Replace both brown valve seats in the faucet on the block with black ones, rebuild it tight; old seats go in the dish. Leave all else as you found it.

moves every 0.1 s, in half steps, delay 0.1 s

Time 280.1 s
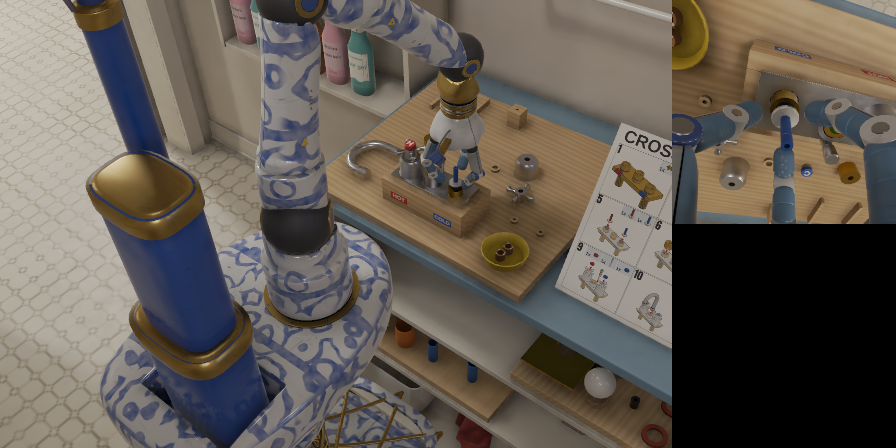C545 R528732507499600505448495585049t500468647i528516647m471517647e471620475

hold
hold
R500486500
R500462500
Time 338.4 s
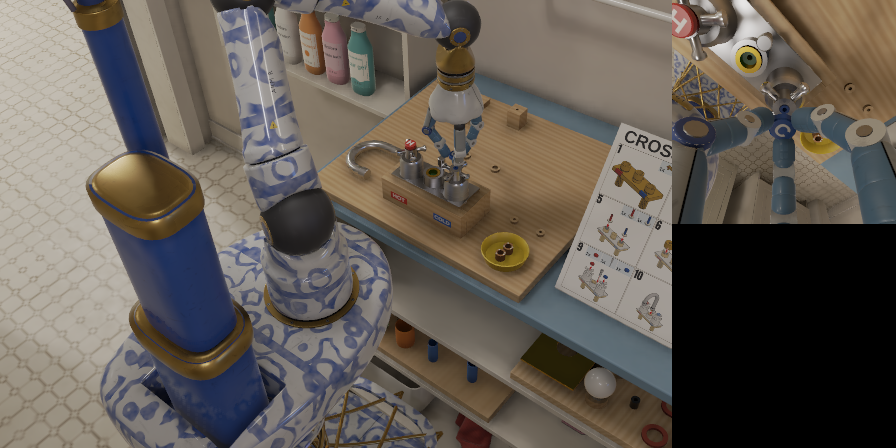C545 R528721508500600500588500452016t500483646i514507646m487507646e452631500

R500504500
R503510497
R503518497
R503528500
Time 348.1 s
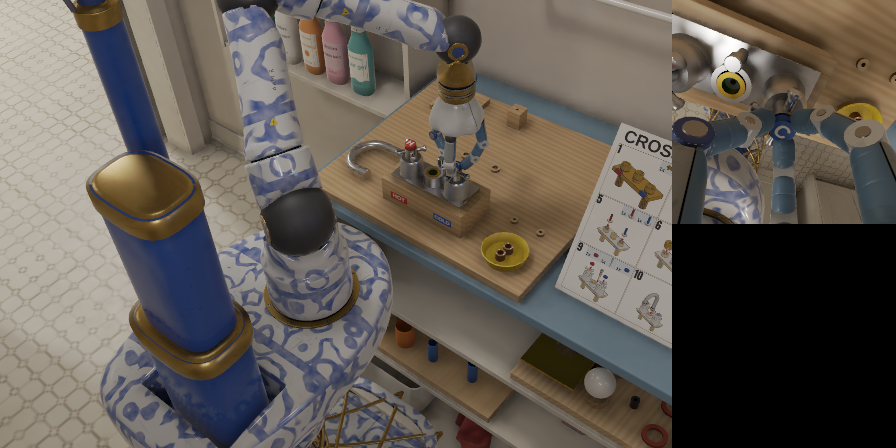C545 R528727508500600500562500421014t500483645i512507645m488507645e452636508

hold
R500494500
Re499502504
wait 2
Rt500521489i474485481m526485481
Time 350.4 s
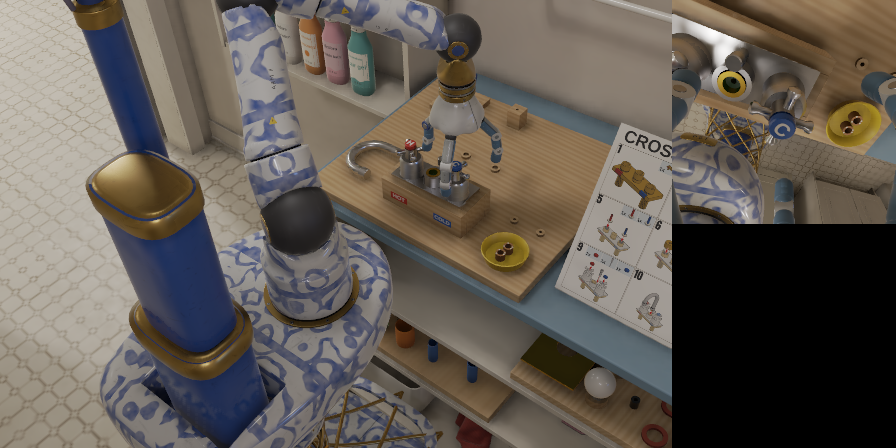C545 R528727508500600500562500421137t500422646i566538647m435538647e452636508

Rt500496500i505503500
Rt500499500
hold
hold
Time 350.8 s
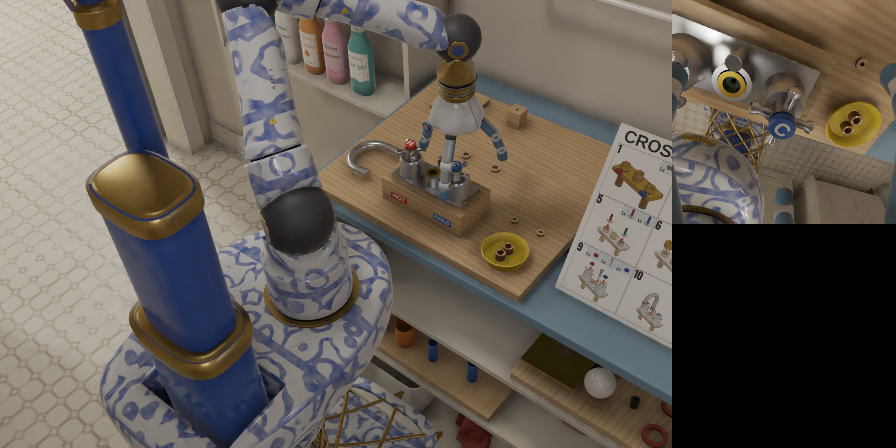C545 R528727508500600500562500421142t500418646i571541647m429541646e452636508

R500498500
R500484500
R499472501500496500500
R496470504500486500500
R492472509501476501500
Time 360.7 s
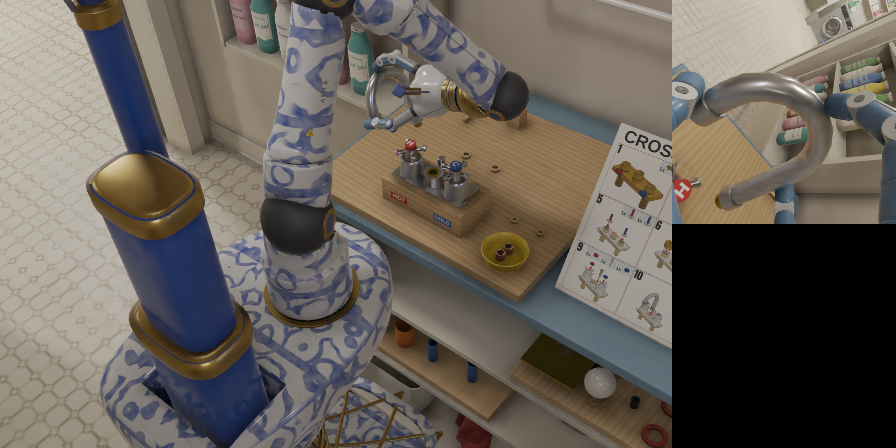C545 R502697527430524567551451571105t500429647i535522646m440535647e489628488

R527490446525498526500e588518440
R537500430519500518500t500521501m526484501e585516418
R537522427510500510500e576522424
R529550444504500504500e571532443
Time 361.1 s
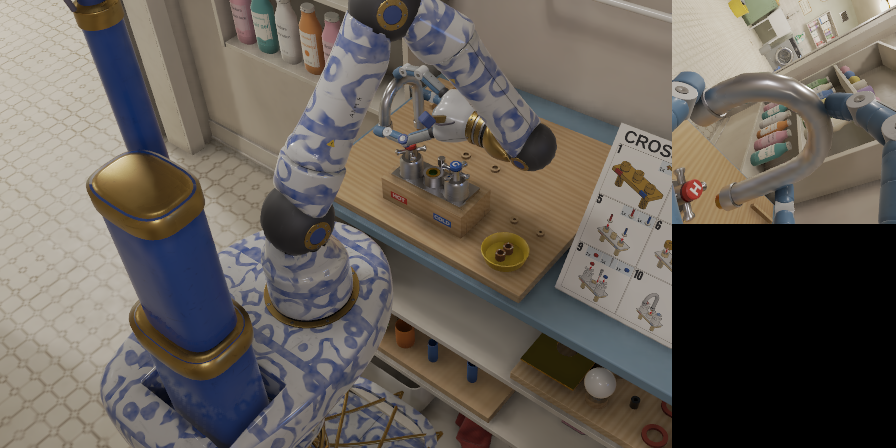C545 R509696514427500569559449563105t500429647i535522646m440536647e507633473

R516562469e560536463
R507552487e542528474
R501534496e524518484
Re508506491
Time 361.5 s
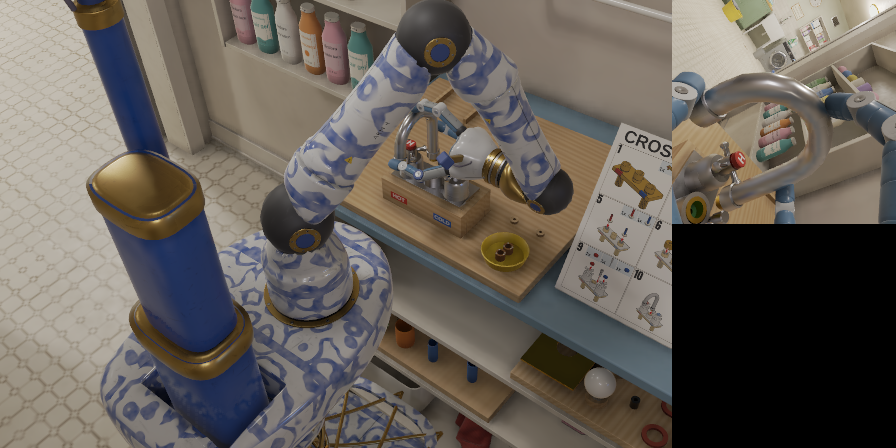C545 R512708508427498569560449562105t500430646i535522646m440536647e517639467

R500502500
hold
hold
R499506499499502501500
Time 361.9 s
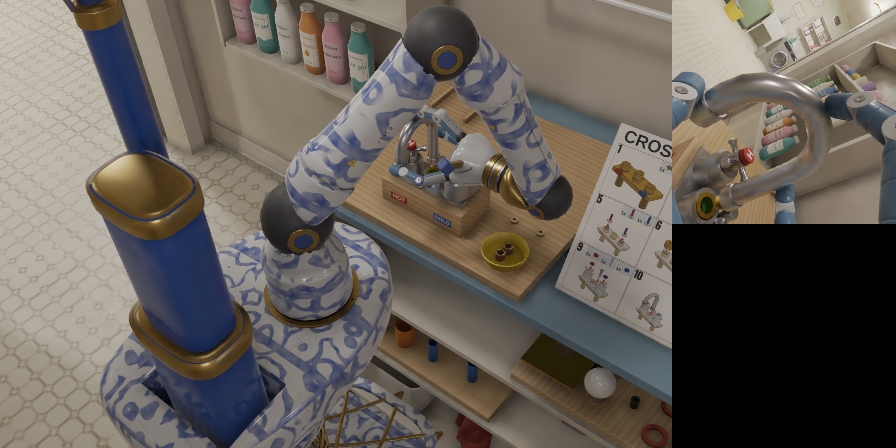C545 R512709508427499569560449562105t500430646i535522646m440536647e517639467

R499512499499504504500e510508490
R499516499e515512484
R499518499e517514488
R500518500e514514494
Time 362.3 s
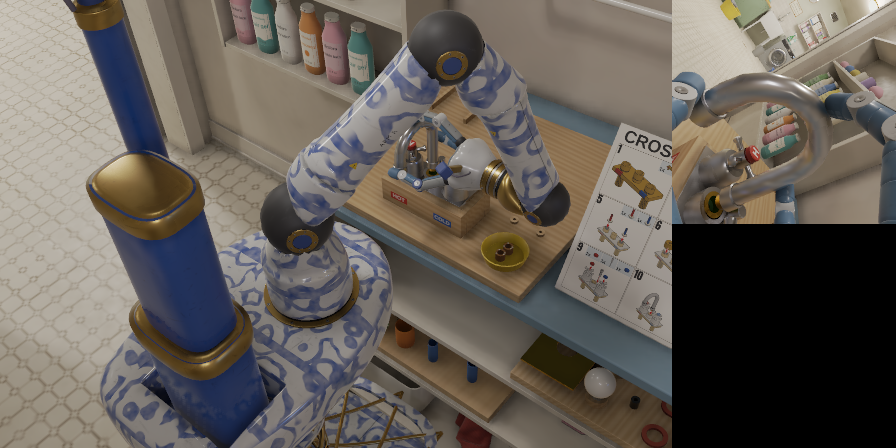C545 R512712507428498570562451562105t500430646i535522646m440536647e520641464

R500514500
R500508500
hold
hold
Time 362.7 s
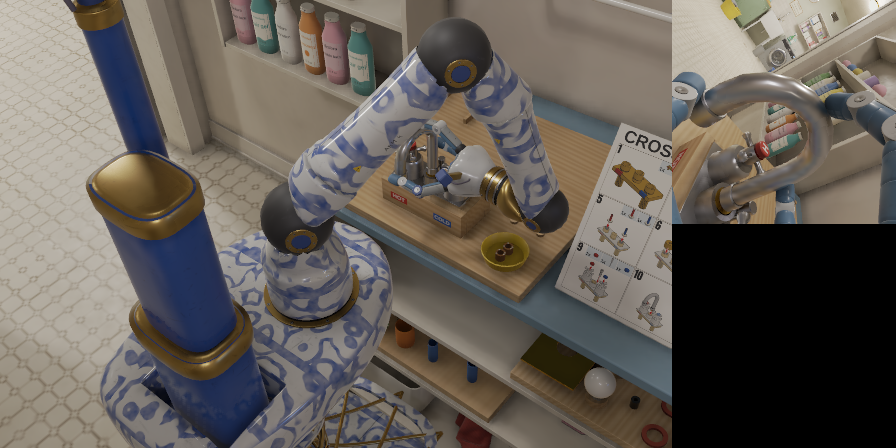C545 R512715507428498570562451562105t500430646i535522646m440536647e522643464

Rm526485501
hold
R500502500
R501506501
R501506501
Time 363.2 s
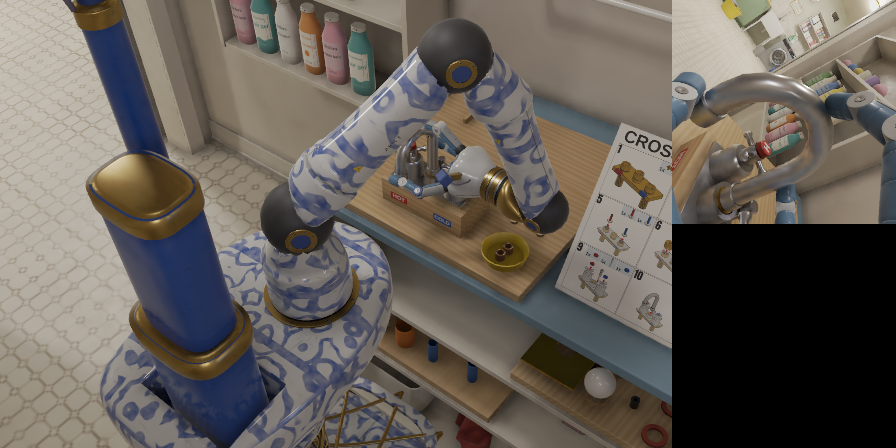C545 R512715507428498570562451562105t500430646i536522646m441537647e522643464

R503506503
R504508504t500520502i480489495m523483501
R504510504
R506510506i477490494m521482501
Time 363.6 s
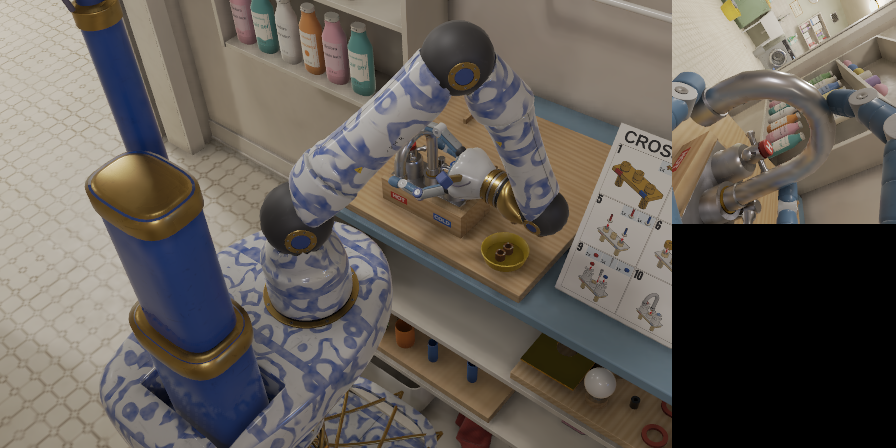C545 R512716507428497570562451562106t500429646i539521647m444538647e523644464

R507512507i476491494m519482501
hold
R506512506i478489494m522482501
R506512506
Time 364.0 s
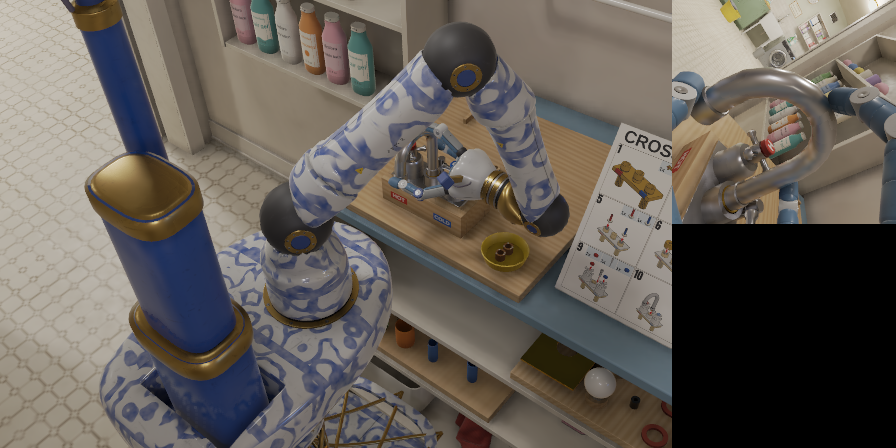C545 R512716508428497569562453562106t500429647i540522647m445538647e524645465

R506510506
R504504504
R501498501
R500494500
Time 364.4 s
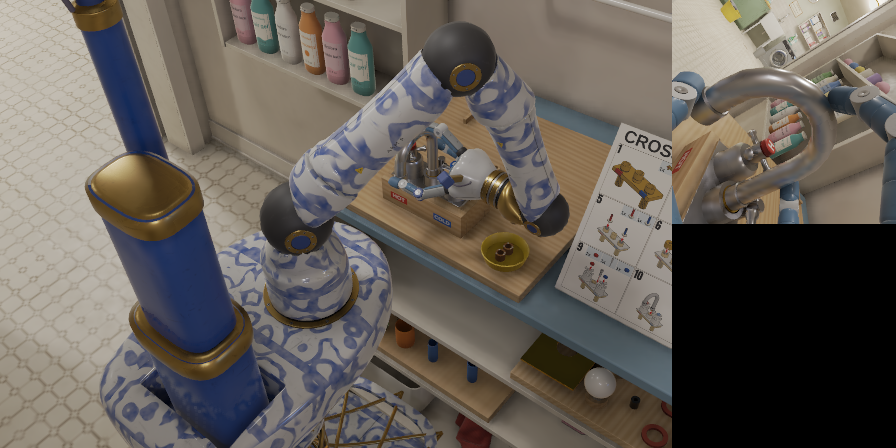C545 R512716508428497570562453562106t500429647i539521646m444538647e523644465

R499492499
Ri481490495m525483501
hold
Rt500521502i484489496m528484501
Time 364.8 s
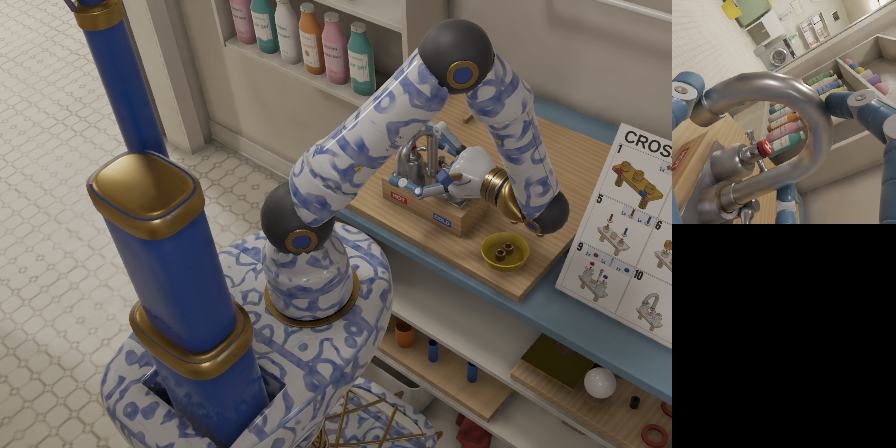C545 R512715507428498570562451562107t500428646i537521646m440537647e522643464

hold
Rt500515502i488491497m522489501
Rt500505501i496497499m507496501
Rt500499500i500501500m499500500
Rt500499500i501501500m499500500
Rt500498500i502501500m499500501
Rt500498500i503501500m499501501
Rt500496499i507503500m496502500
Rt500495500i516509501m492503500
Rt500492500i524514501
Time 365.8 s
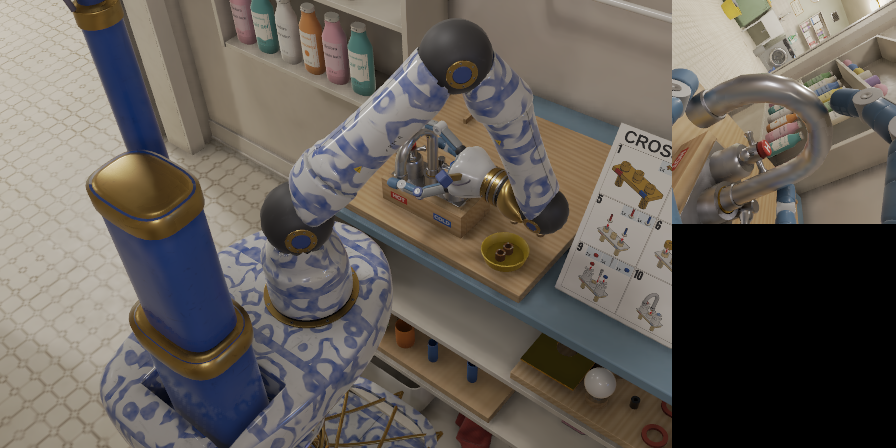C545 R512715507428498570562451562121t500423646i545526647m434540647e522643464

Rt500496501i523513501m495501500
Rt500497500i518510499
hold
hold
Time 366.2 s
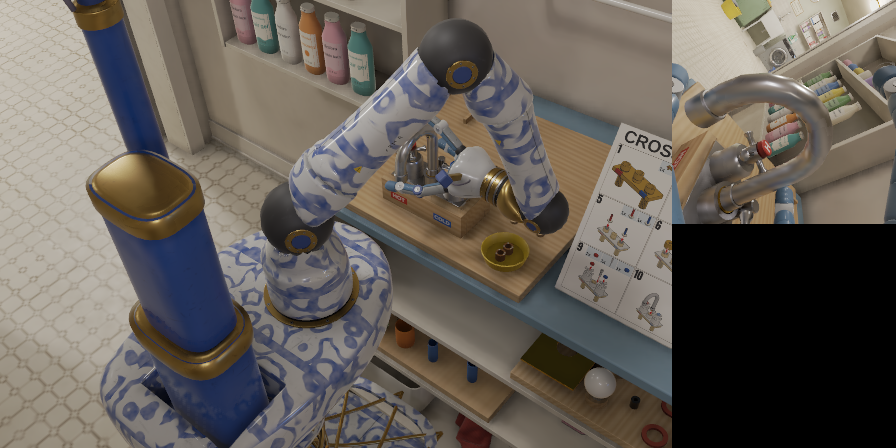C545 R512715507428498570562451562142t500417646i570540647m429541647e522643464

hold
Rt500501501
hold
R503500497t500501500
R517500483
R535500467e513512463
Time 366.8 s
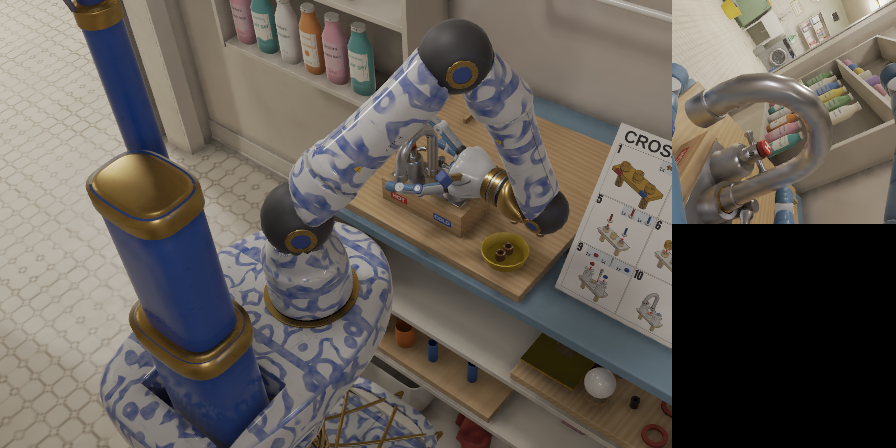C545 R513715507428498570561451562142t500418647i571541647m429541647e522643463

R546496455e517516442
R550490451e511514436
R549466452e497502434
R546446455e485492435
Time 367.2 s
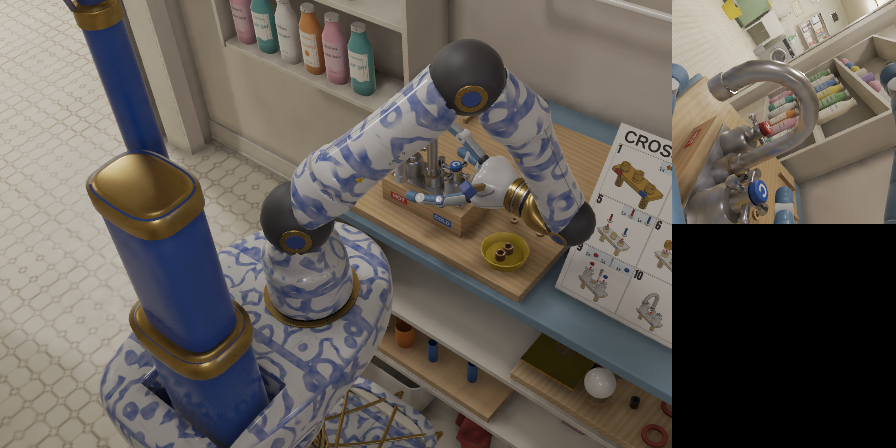C545 R523713497428498570561451562142t500418646i571541647m429541647e524645450

R537452461e485496447
R531470471501500501500e494504461
R518486484
hold
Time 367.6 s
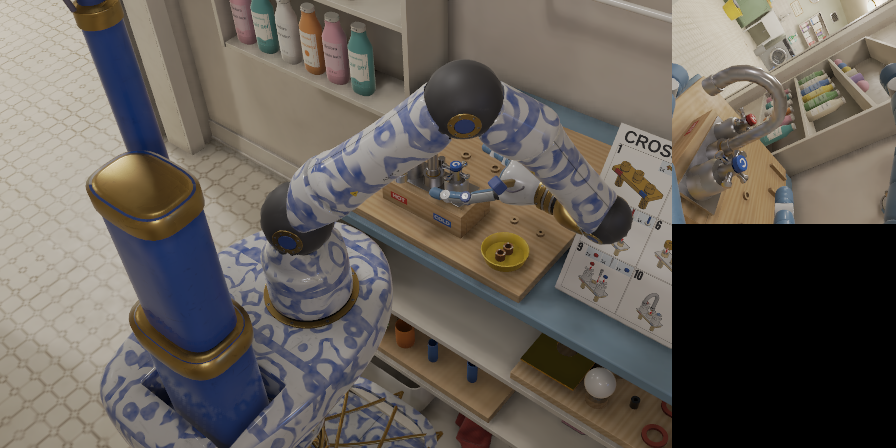C545 R531704489428499569561451562142t500418646i571541647m429541647e522645441

hold
hold
R499476507e484488488
R496448516e470478477
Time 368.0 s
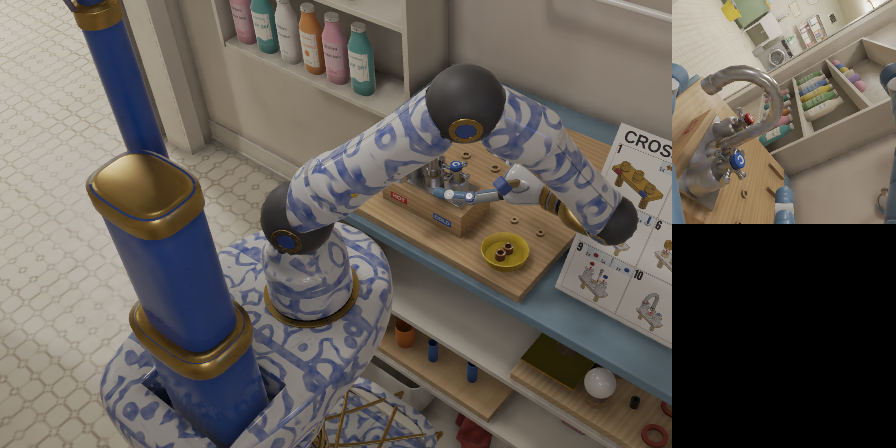C545 R531704489428498570561451562142t500418646i571541647m429541647e521644440

R491426524e459468477
R488414536e453466480
R485414547e454470484
R483418556499502501500e457472490
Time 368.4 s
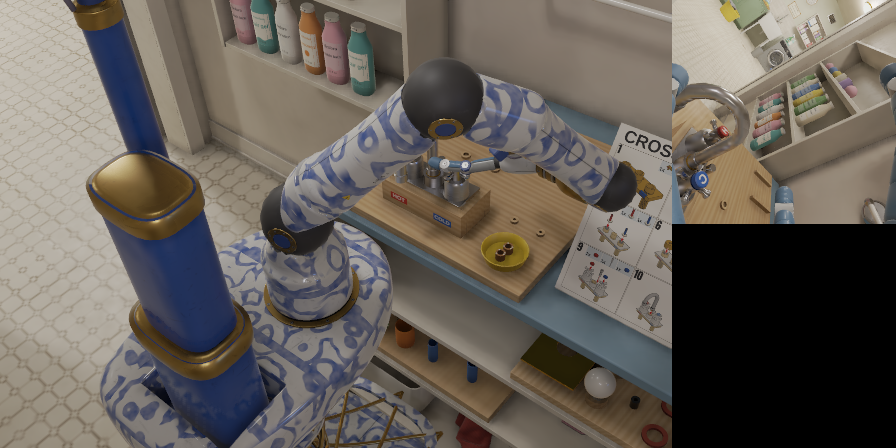C545 R529687496428499569561451562142t500418646i571541647m429541647e511637436

R480432564485502505500e456466511
R477448570465502508500e453460538
R480468567446506510500
R483484556435510510500
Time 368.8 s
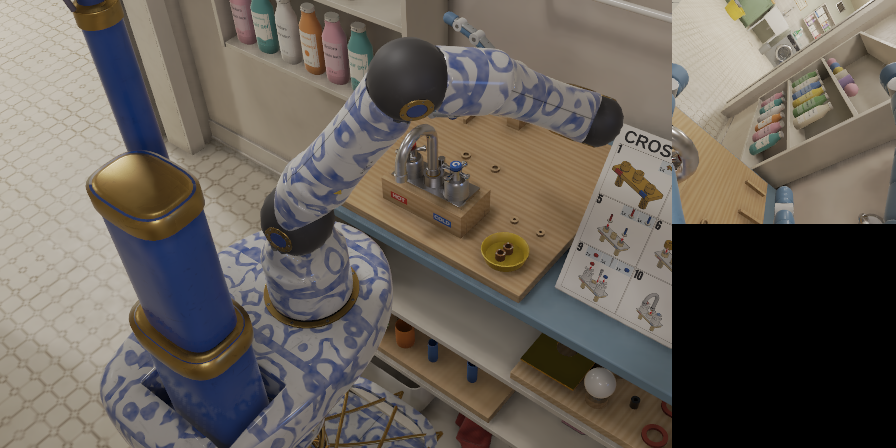C545 R524674510428510569563466570142t500418646i571541647m429541647e501629443

R484496548431514511500
R485506544431520511500
R487510543431524508500
R487514540432528507500
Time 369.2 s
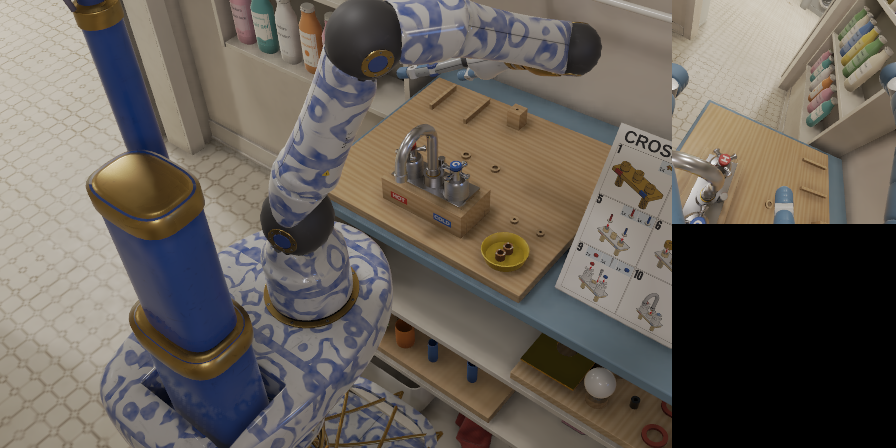C545 R521675521435541564573510568142t500418646i571541647m429541647e489623453

R487520537434534506500
R488522536436536503500
R488526536439540500500
R488532536441544498500
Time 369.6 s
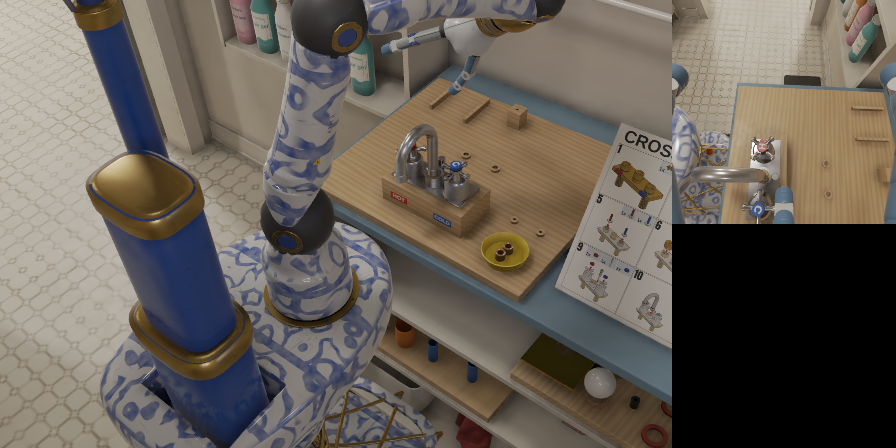C545 R518681529447568551585540535142t500418646i571541647m429541647e481620459

R487538537442548497500
R487542537446552493500
R485548536449554490500
R487556534452556487500
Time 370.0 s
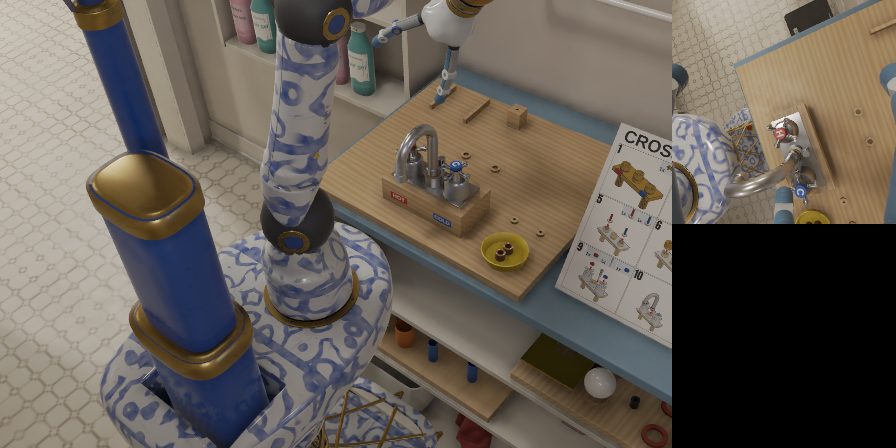C545 R516690536466588533590541483142t500418646i571541647m429541647e478620463

R488566536456556482500
R487576537460556481500
R485586536467554479500
R488590533473546479500
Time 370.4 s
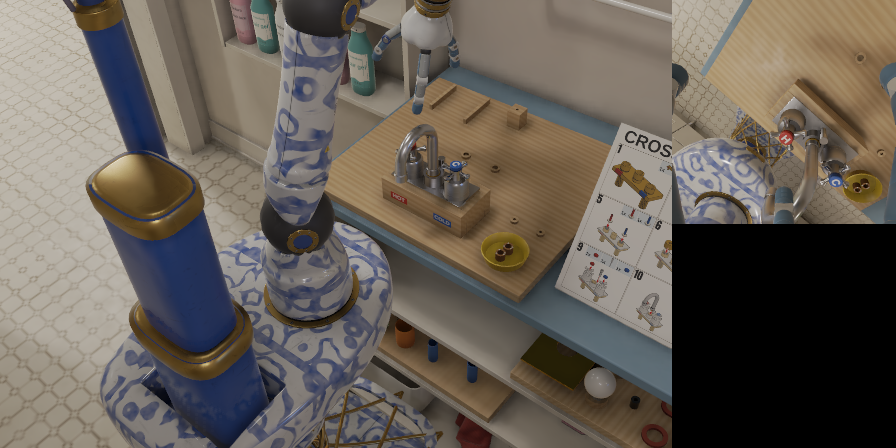C545 R514706544487599511576517437142t500418646i571541647m429541647e484622470

R491580524480534483500
R492564517490522487500
R496536507496510493500
R500512500
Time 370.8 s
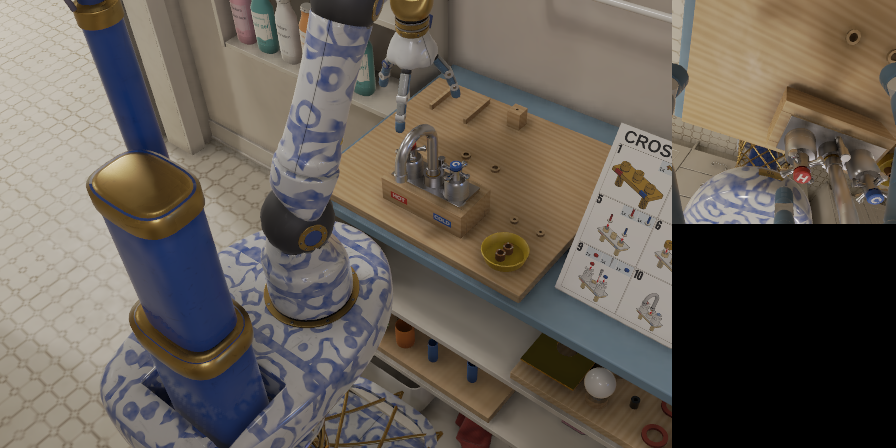C545 R513722548500600500560500420142t500418646i571541647m429541647e489625479

hold
R499500499
R499502499
R500514500500502500500
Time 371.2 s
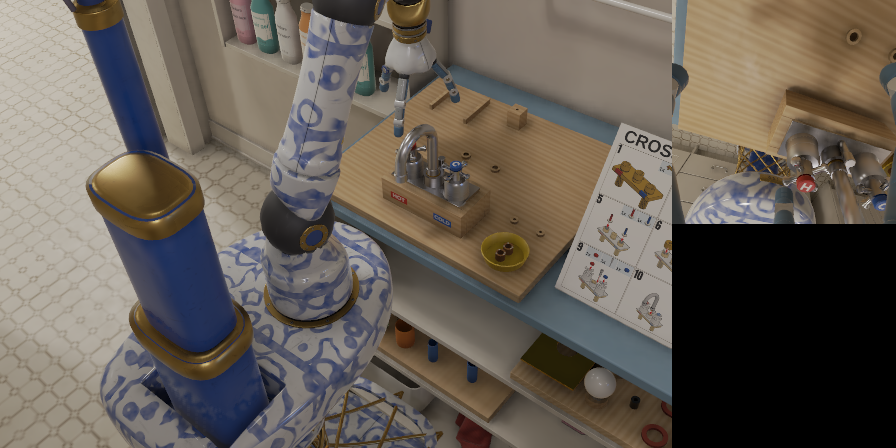C545 R513722548500600500560500420142t500418646i571541647m429541647e489625479

R501524501
R501530501e517510508
R500528500e517508508
R500520500e510504507
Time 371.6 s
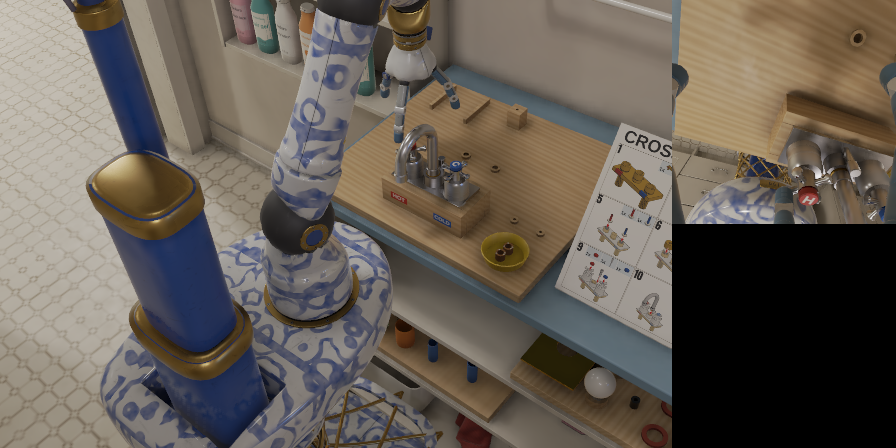C545 R513728549500600500559500420142t500418646i571541647m429541647e492627481

R499512499e503502503
R496506493e499500499
R494502489
R494500489
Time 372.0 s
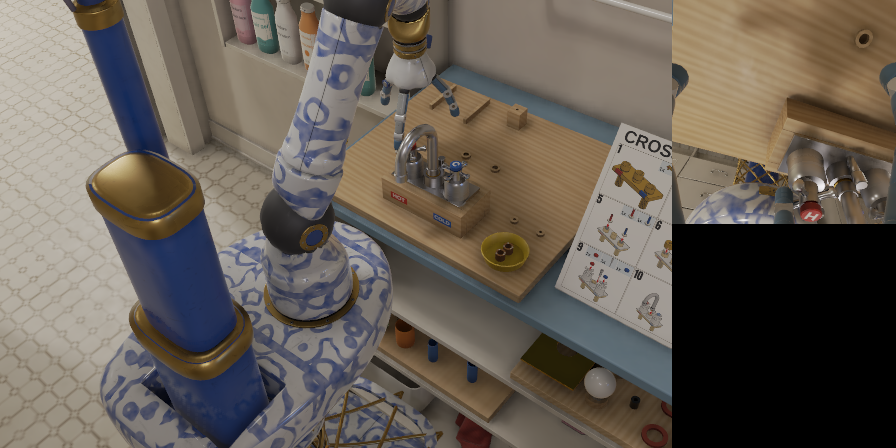C545 R512730548500600500559500420142t500418646i571541647m429541647e492627480

R496498490
R497498489
R497500489
R500500489
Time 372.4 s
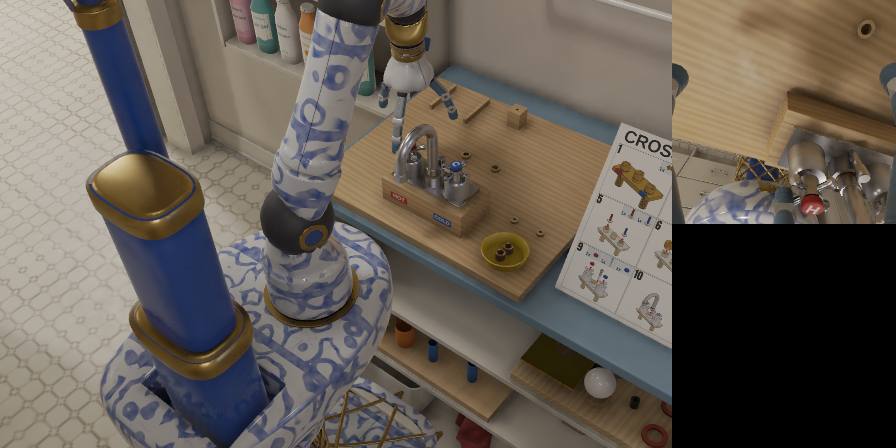C545 R511730545500600500559500420142t500418646i571541647m429541647e490626479

R501500490
R501500490
R500500492
R500498494
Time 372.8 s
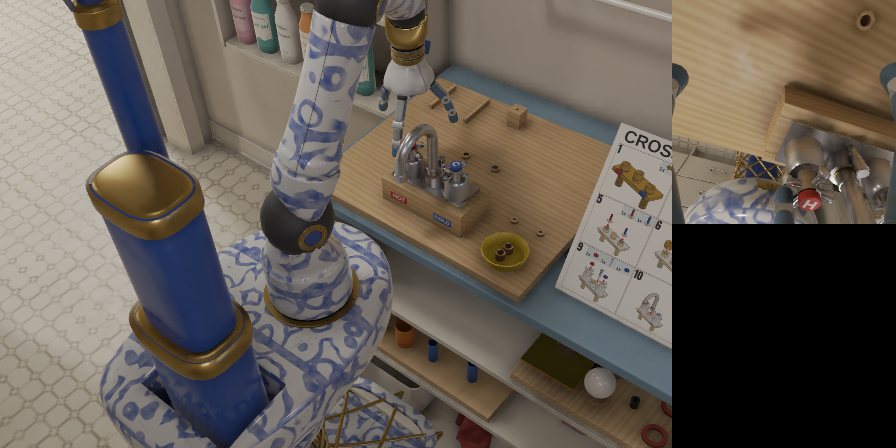C545 R511730543500600500559500420142t500418646i571541647m429541647e489625477

hold
R500498503
R500496506
R500488506
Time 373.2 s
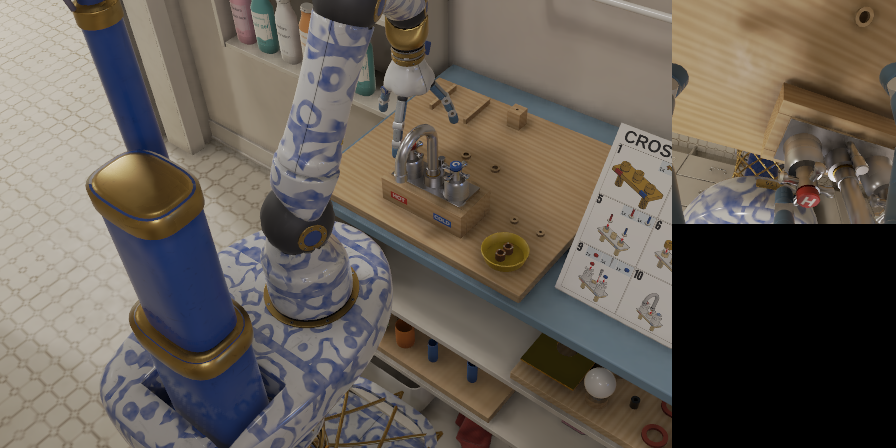C545 R511730543500600500559500420142t500418646i571541647m429541647e489625477

R499478504
R499466501
R500456503
R504456510
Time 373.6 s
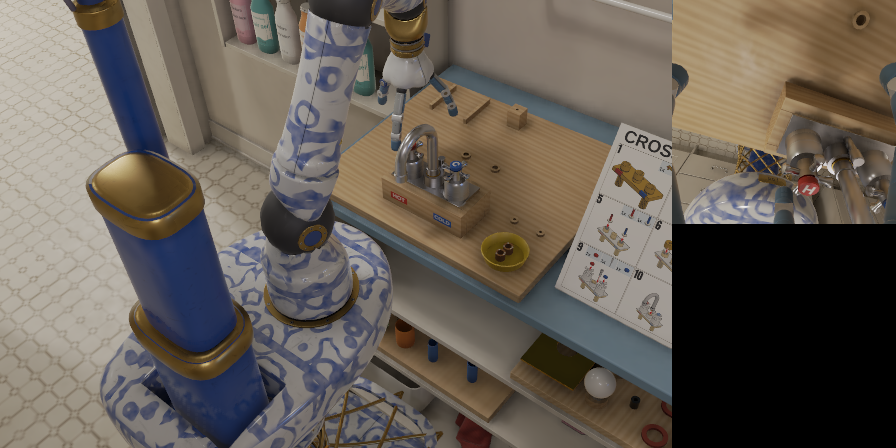C545 R511724544500600500559500420142t500418646i571541647m429541647e486624476

R509460517
R513454524
R516448529
R515450528
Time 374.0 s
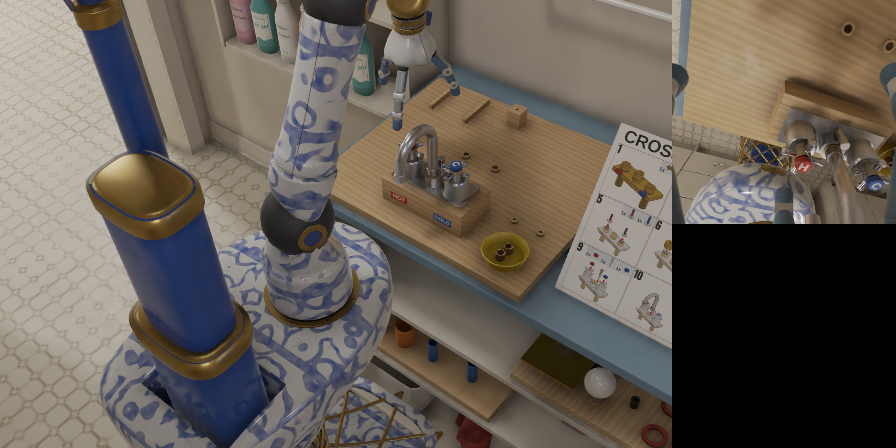C545 R513714548500600500559500420142t500418646i571541647m429541647e487624477

R512460522499500499500
R507478513
hold
hold
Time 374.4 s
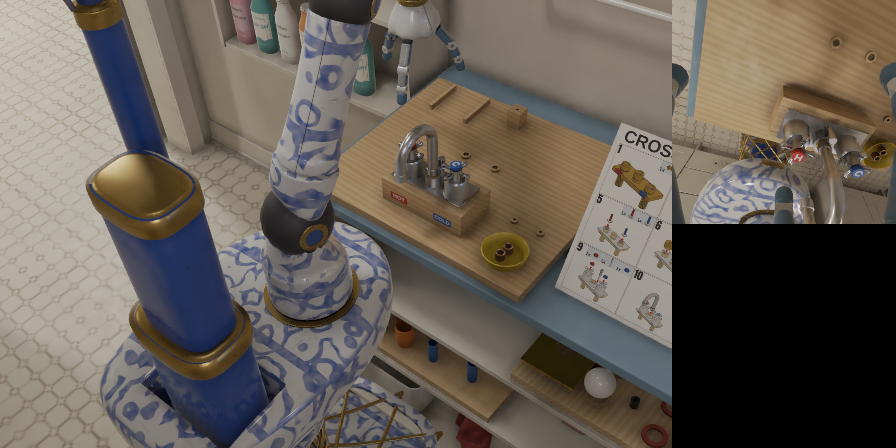C545 R515707552501600499560499420142t500418646i571541647m429541647e488625478

hold
hold
hold
hold
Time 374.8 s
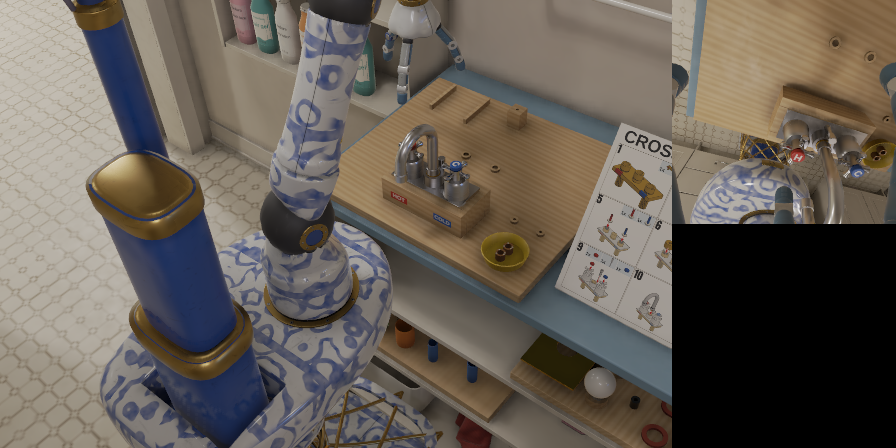C545 R515707552501600500559499420142t500418646i571541647m429541647e488625478

hold
hold
hold
hold
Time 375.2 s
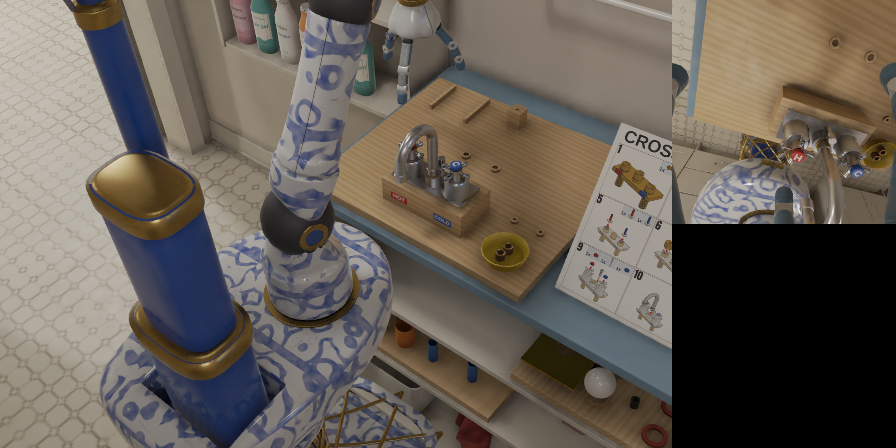C545 R515707552501600500559499420142t500418646i571541647m429541647e488625478

done
